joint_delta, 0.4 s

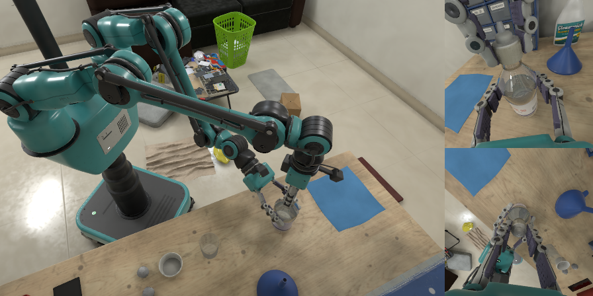R joints -6 71 100 0 90 -166, 786 -100 994, 0 0 -100, -14 -99 0, 31. L joints -18 71 154 21 24 157, 793 -103 908, 82 -42 -39, -45 -89 0, 66. Torso joints 244. Camera 746 -529 1679, -23 59 -77, 93 36 0

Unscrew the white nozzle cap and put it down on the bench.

R508440498499496527490 L500500500500500500495
